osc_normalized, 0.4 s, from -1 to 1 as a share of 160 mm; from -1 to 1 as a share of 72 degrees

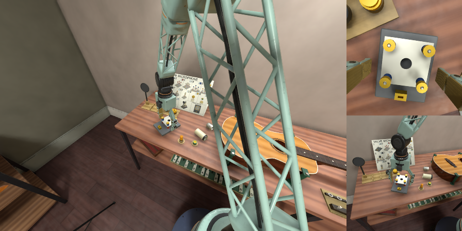R 670 203 41, 0 0 -100, -84 -54 0, 146. Base. Head -5 42. Camera 63 203 653, 74 -6 -67, -8 -100 0

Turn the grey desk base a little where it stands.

[-0.003, -0.001, -0.094, 0.000, 0.000, 0.000, -0.65, 0.000, 0.000, 0.000, 0.000, 0.000]
